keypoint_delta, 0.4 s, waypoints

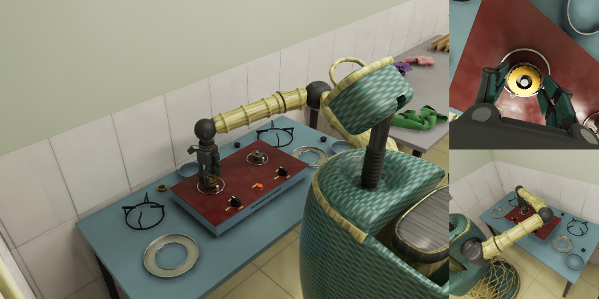R -116 953 1224, 0 100 0, 53 0 85, 67. Base. Camera 1080, -3 56 83, 100 6 0

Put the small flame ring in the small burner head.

R500495500 B500500500
